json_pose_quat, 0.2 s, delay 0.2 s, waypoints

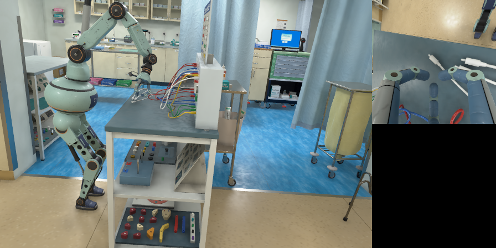R 385 -149 905, -19 -54 -82, 28 77 -57, 21, tips 0 -18 133, 16 9 132, -16 9 133. Base. Camera 667 -1878 1336, 2 94 -33, 100 1 7
{"arm": {"position": [0.385, -0.149, 0.905], "rotation": [0.051, -0.165, -0.940, 0.295], "gripper": 0.021, "thumb": [0.000, -0.018, 0.133], "index": [0.016, 0.009, 0.132], "middle": [-0.016, 0.009, 0.133]}, "base": [0.000, 0.000, 0.000]}

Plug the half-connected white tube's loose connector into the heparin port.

{"arm": {"position": [0.376, -0.157, 0.902], "rotation": [0.050, -0.162, -0.940, 0.296], "middle": [-0.016, 0.009, 0.132]}}
